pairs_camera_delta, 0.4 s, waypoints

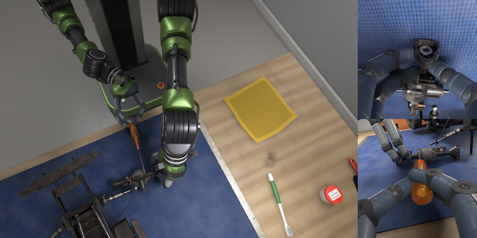R -146 6 703, 29 93 -22, -95 26 -14, 1, tips 0 -10 144, 12 -1 143, -12 17 145. L -64 153 682, -38 32 87, 30 93 -21, 9, tips 0 20 144, 12 -9 145, -12 -4 145. Camera 722, 6 -36 -93

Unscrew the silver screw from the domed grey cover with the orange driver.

R: position x=+1 y=+3 z=+2 rotation rx=-7.3 ry=-23.7 rz=+5.4 grip=-1 thumb thumb_x=+0 thumb_y=+19 thumb_z=-10 index index_x=+0 index_y=+4 index_z=+2 middle middle_x=+0 middle_y=-35 middle_z=-21 | L: position x=+0 y=+0 z=+1 rotation rx=+0.1 ry=+0.1 rz=+0.1 grip=-9 thumb thumb_x=+0 thumb_y=-33 thumb_z=-17 index index_x=+0 index_y=+35 index_z=-26 middle middle_x=+0 middle_y=+22 middle_z=-13
